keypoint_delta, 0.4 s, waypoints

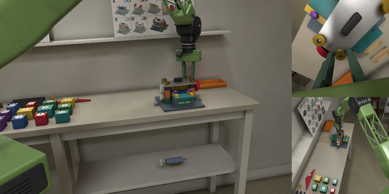R 192 273 1068, 0 100 0, -90 0 44, 31. Base. Camera 382, -2 32 95, 100 5 0

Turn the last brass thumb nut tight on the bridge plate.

R500465500536501483464501518 B500500500
